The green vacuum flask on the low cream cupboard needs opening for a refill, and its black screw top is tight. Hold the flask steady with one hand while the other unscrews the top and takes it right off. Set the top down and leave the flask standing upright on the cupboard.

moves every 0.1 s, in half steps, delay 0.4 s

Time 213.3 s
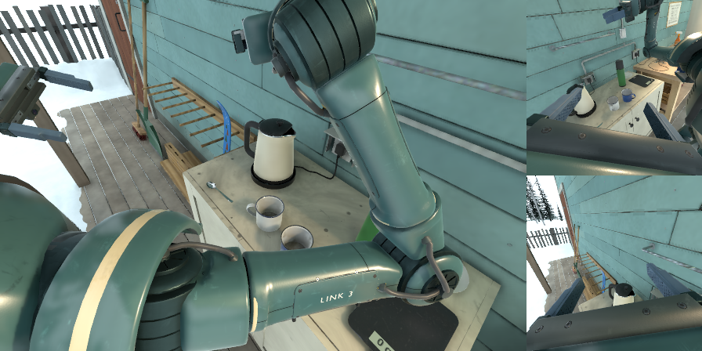C541 R508517356491514599597480512110e553572290 L417552352597524503493538408110e333607346

hold
R507506500
R519514500499502502500
R539532499
R560552496498504503500
R579572492496508507500
R588584486497510508500
R586590477497510508500
R583594471496510507500e448602478
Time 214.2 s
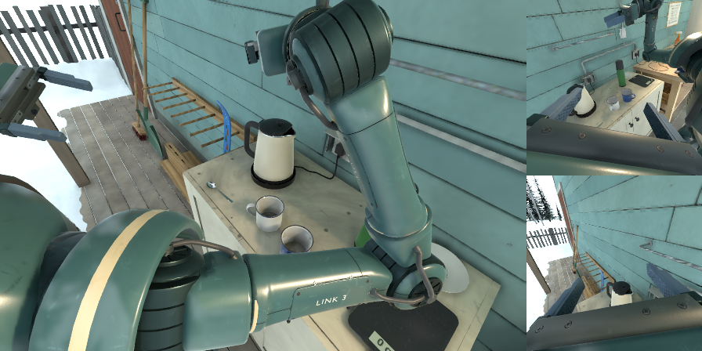C541 R514522355491515599597481511110e552578291 L417552352597524503493538408110e333607346

R578596465496512507500e446590462
R574598460496512507500e443584444
R567598455497512505500e438578445
R565600452497512505500
R560602448498514506500
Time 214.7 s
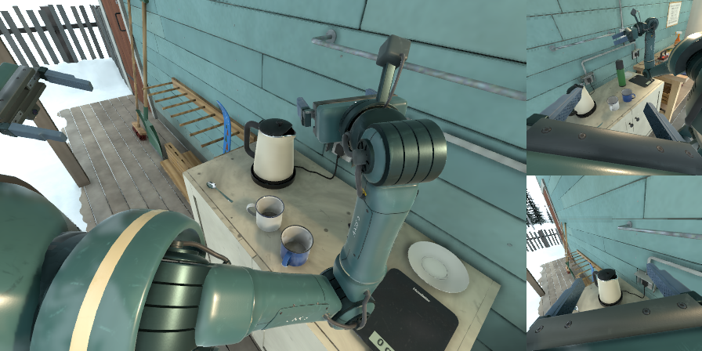C541 R536545350498517599599488504110e539608293 L417552352597524503493538408110e333607346

R555602448499514504500
R553602448499516504500
R550602449499518504500e420540484
R549606451502518504500e417534491
R547608454503518502500e421528494
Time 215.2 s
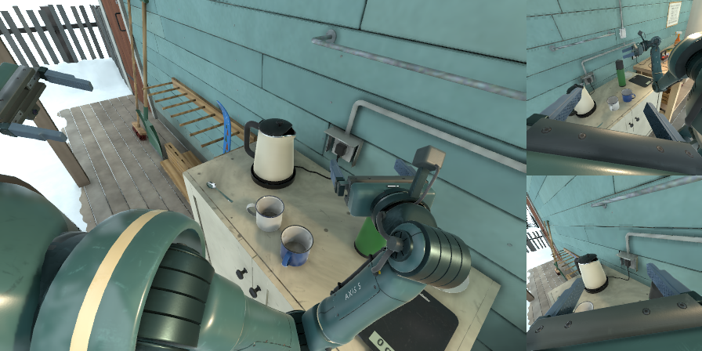C541 R554572337508518598600493493110e521629281 L417552352597524503493538408110e333607346

R546604463505520503500e427522498
R544598473505522503500e438516507
R537582484504518501500e452510514
R529562492504514501500
R517536499502510501500
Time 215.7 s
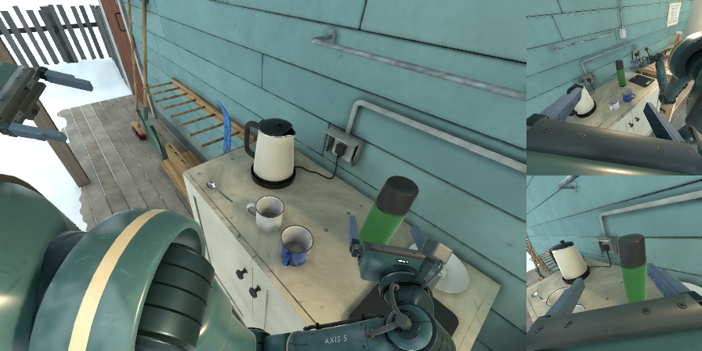C541 R567600324523516596597497477110e499639277 L417552352597524503493538408110e333607345

R506516502
R502502501
hold
hold
hold
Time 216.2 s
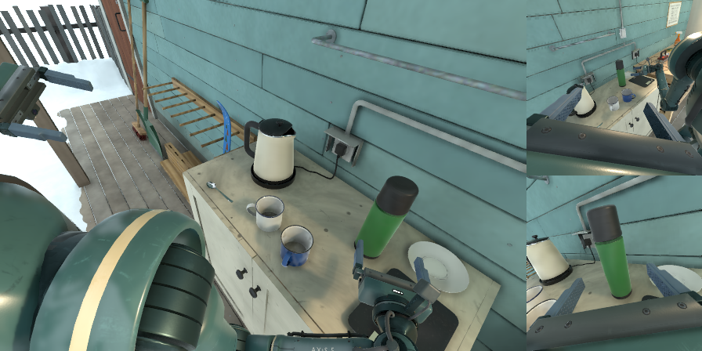C541 R575617322536513593593500464110e488642280 L417552352597524503493538408110e333607346

R506498523500500500492
R515500550
R523502575e516494541
R529506591e519490551
R534508598e521486552
R533512596e522486547
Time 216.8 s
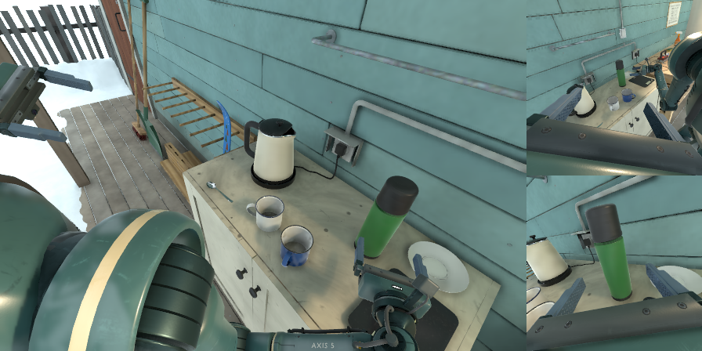C541 R576617325536513592593500464103e488642280 L417552352597524503493538408110e332607346

R529510576e520488539
R520508554e514490526
R509504527e507494514
hold
R500500500
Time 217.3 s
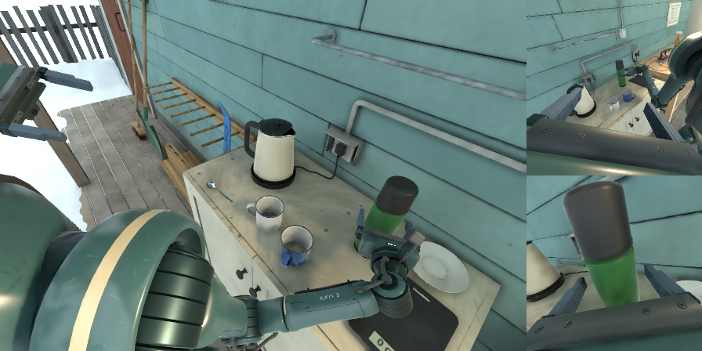C541 R584618349535513593593500464102e493639292 L417552352597524503493538408110e333607346

hold
R501500498500500500460
R500500500500500500460
R500500500500500500460
R500500500500500500460
R500500500500500500460
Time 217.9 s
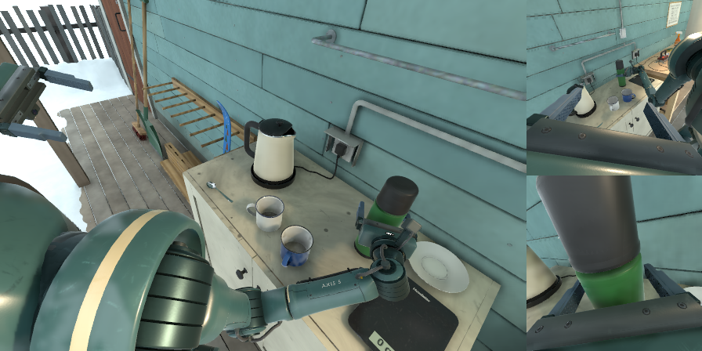C541 R586619354536513592593500464102e495638296 L417552352597524503493538408110e333607346

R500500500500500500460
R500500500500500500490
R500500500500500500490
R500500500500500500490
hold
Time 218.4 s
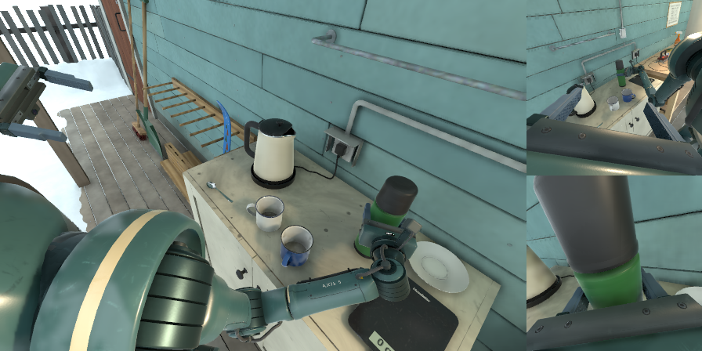C541 R586619354536513592593500464072e495638296 L417552352597524503493538408110e333607346

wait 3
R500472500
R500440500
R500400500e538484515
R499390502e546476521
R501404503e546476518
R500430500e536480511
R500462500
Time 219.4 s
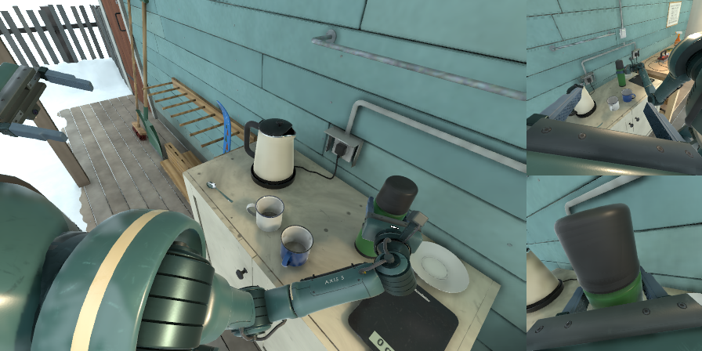C541 R586611354536514592593500464072e498637296 L417552352597524503493538408110e333607346

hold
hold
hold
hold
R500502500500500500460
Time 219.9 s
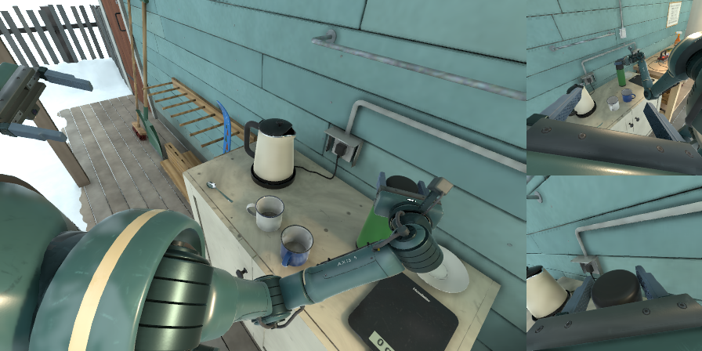C541 R586592354536514592593500464073e507632300 L417552352597524503493538408110e333607345

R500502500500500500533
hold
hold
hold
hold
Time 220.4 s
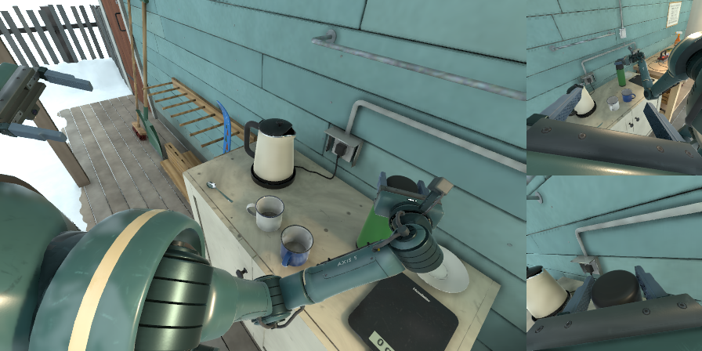C541 R586592354536513592593500464071e507632300 L417552352597524503493538408110e333607345

hold
hold
hold
R500502500
R504514501
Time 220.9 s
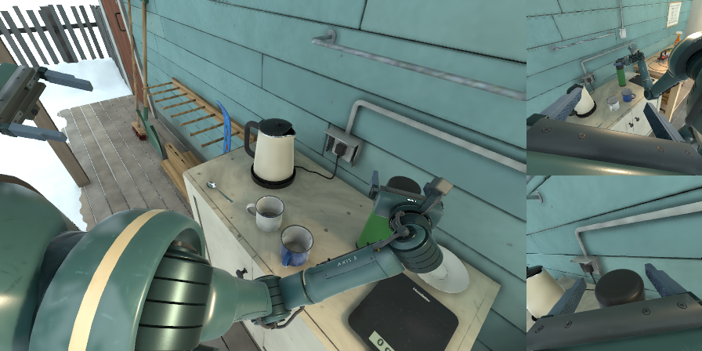C541 R586592354536513592593500464104e507632300 L417552352597524503493538408110e333607345

R510532499
R510558499
R503580499e465518491
R499592502e459518493
R499588502502500501500e463516490
R500570500e475512491
R499548497e483506494
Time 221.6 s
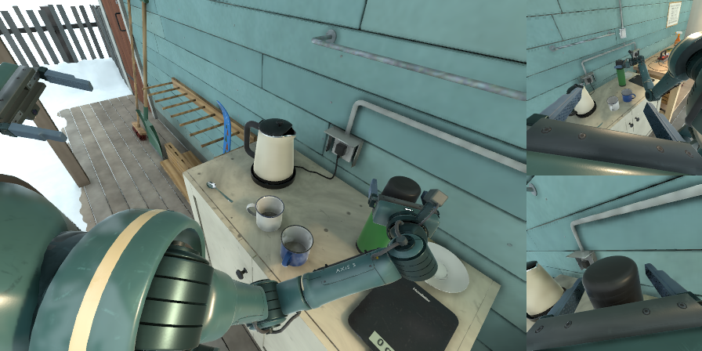C541 R587601354536513592593500464104e505633299 L417552352597524503493538408110e332607345

R498526499
R500508500
hold
hold
hold
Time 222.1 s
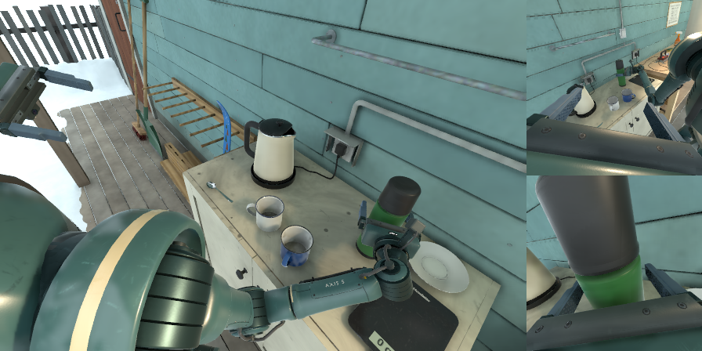C541 R587619354536513593593500464104e497637296 L417552352597524503493538408110e333607346

hold
R500500500500500500460
R500500500500500500460
R500500500500500500460
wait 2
R500500500500500500460
R500500500500500500460
R500500500500500500460
R500500500500500500460
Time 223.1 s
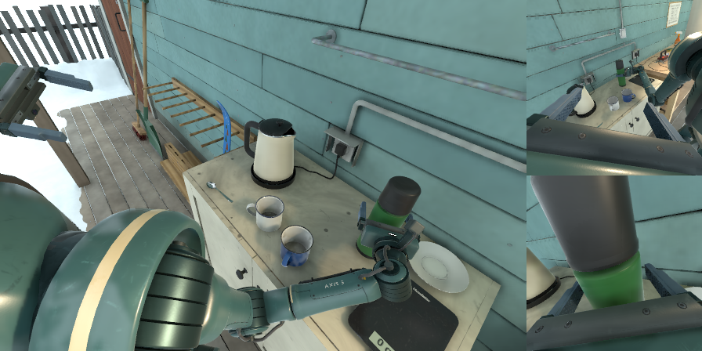C541 R587620354536513593593500464100e496637296 L417552352597524503493538408110e333607345

R500500500500500500490
R500500500500500500490
R500500500500500500490
hold
hold
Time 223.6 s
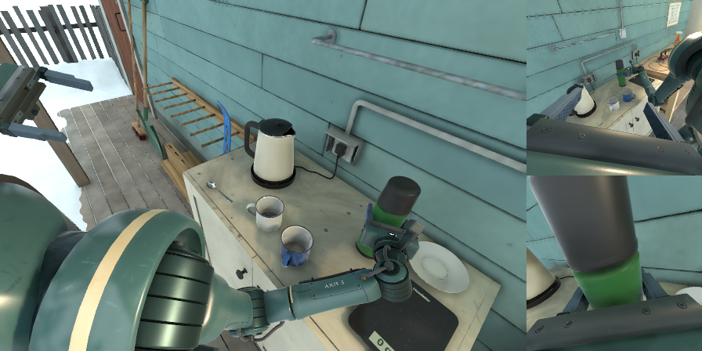C541 R587620354536513593593500464071e496637296 L417552352597524503493538408110e333607345

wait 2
R500472500
R500438500
R502400501e538484515
R500384500e548478522
R500396500e546476518
R500426500e534480510
R500460500e517488506
Re506498502
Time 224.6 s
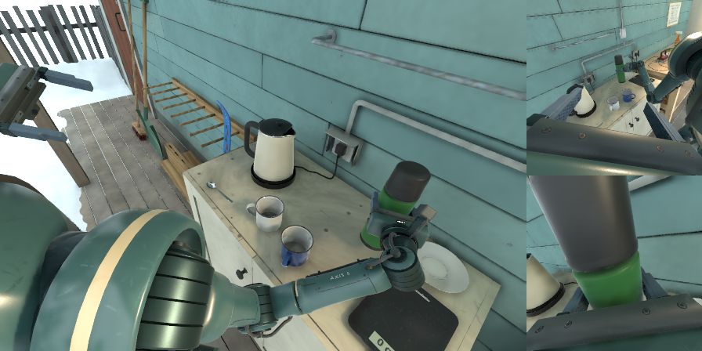C541 R587608354535513593593501464071e501636297 L417552352597524503493538408110e333607346

hold
hold
hold
Re509506468
Re518512435
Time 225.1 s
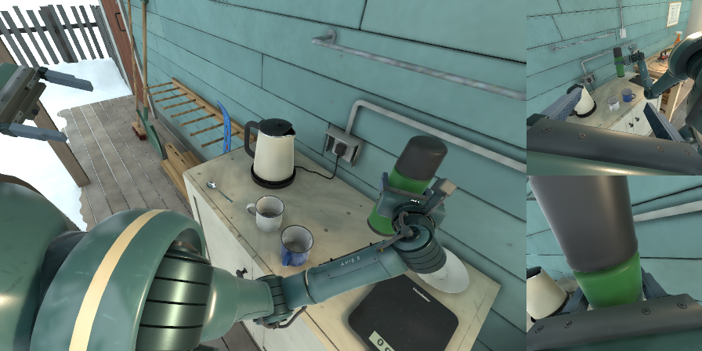C541 R587592354536513593593501464071e508631300 L417552352597524503493538408110e333607346

Re522510422
Re525504418
Re526496419
Re526490419
Re527484422
R499498497e529480423
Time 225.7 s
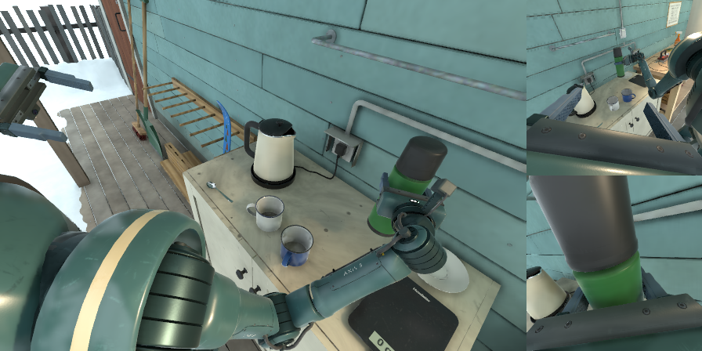C541 R587592354536513593593501464071e511633289 L417552352597524503493538408110e333607346

Re529474426
Re530468429
R498498499e527464436 L502500501503500502500
R493498500e517474456 L511504505513504509500
R481498504500498500500e505488474 L524506511527510517500
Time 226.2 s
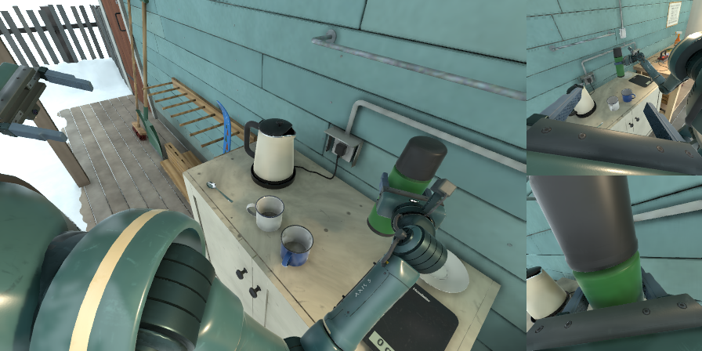C541 R587592354535513593593501464071e518630268 L417552352597524503493538408110e333607345

R458498509500492500500e495500485 L535508516541520529500
R435498515500484500500e489504488 L543508518551526536500
R412500521500476500500 L545506520554530538500
R394498527500468500500 L545504520554534538500
R382496528500462500500 L541504517551538538500
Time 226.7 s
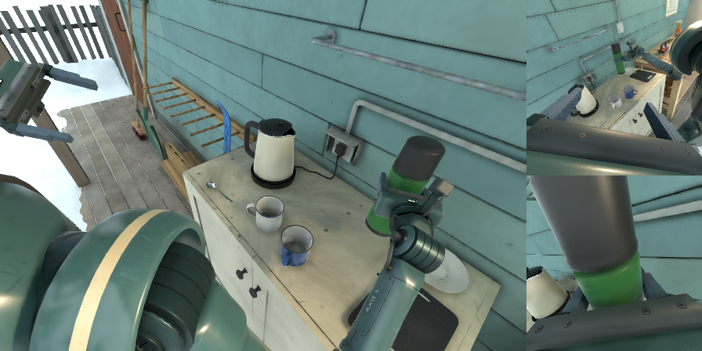C541 R585592355535513593594501465071e524624254 L420553353595530502487547412110e334604349

R373492530500460500500 L540502516548542536500
R371488530500460500500 L535498516541542532500e541424522
R369486529500460500500 L532498516538540530500e533424515
R367488528500460500500 L529498514535540527500e527422510
R367492525500460500500 L530498512533542526500e524422504
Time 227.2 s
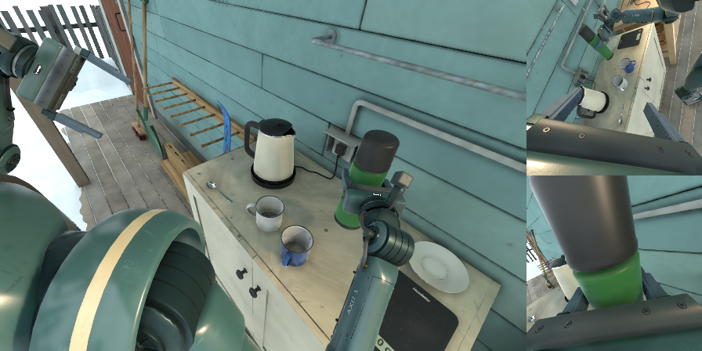C541 R561592360512513598599500488071e521625251 L431555359579561498445569452110e346583361

R369498525500460500500 L527498513531544525500e527420499
R370502523503462499500 L527498513529544526500e528424494
R369506522502462501500 L526500515526544526500e535426490
R370506520500462500500 L526500515522544524500e538428486
R369508517500464500500 L526502515521546526500e541432481
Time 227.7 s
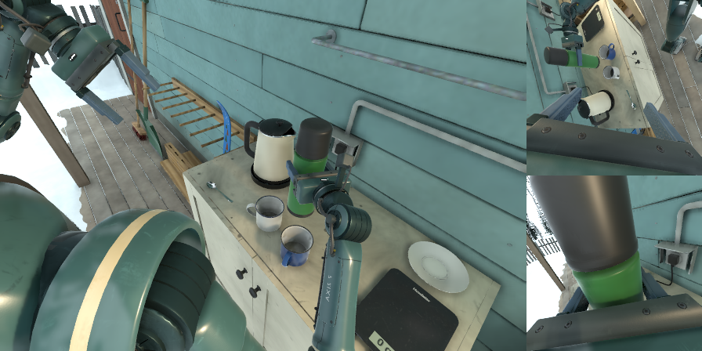C541 R529590367480513597598500521071e523624254 L439554362559580496419559497110e356562365

R369510517500464500500 L526504515519548526500e547430476
R371512514500466500500 L528506516519550526500e557444475
R374510511501468498500 L528508516516552527500e566454472
R380508508500470500500 L528512516512552529500e575464470
R394506505500476500500 L525512516509550527500e575478470
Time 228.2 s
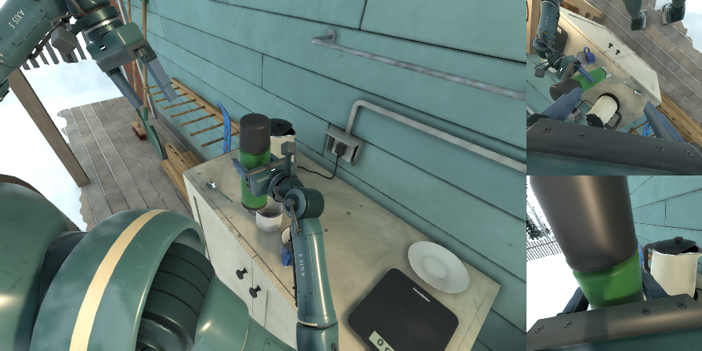C541 R491592374445513582583500556071e526625264 L447555367534594497418531548110e366542362

R418504501500482500500 L522512514506540520500e562484474
R442500501500488500500 L514510512505530515500e544486476
R471498500
L502500501501504503500
hold
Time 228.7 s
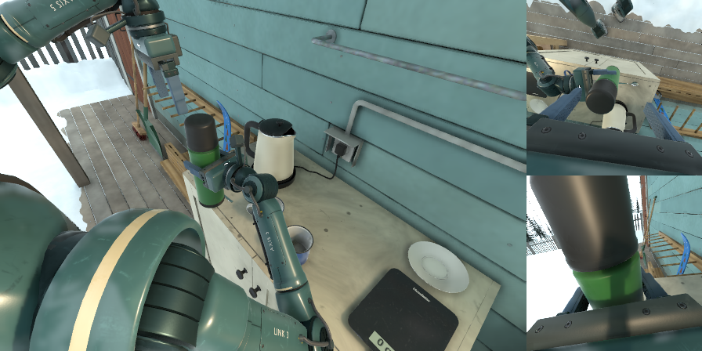C541 R459595376424513564565500576071e522628281 L455557371507600499445505584110e384531354

L501500498
hold
L500500500500500500486
L499514497
L498536492
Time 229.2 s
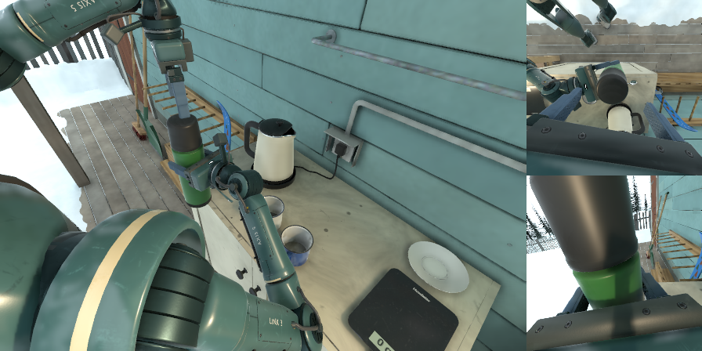C541 R451595376421513560561500580071e520629285 L457558373500600500457500590110e390529351

L498560492
L499580494
L499580497
L498562499
L498538499
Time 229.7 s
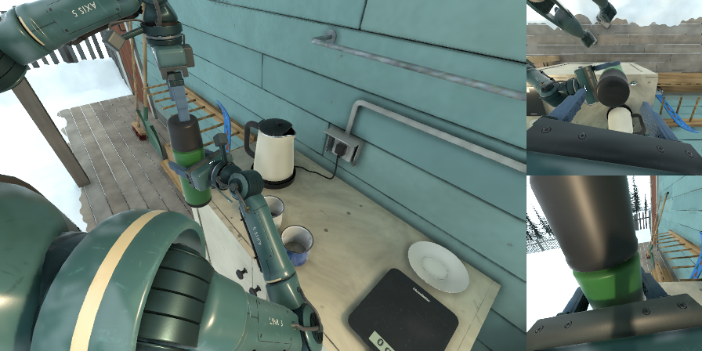C541 R451595376421513560561500580071e520629285 L457562372500600500457500590096e388531352

L500516500
hold
hold
L500498500500500500460
L500498500501500498460
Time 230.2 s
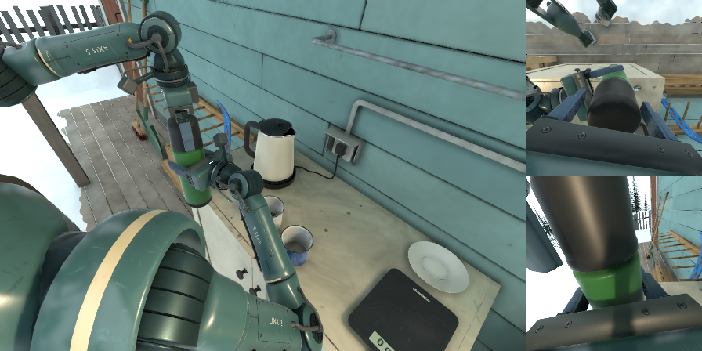C541 R451595376421513560561500580071e520629285 L456579371500600500457500590096e384539358

L501498498501500498460
L498500499500500500460
L500500500500500500460
L500500500500500500490
L500500500500500500490
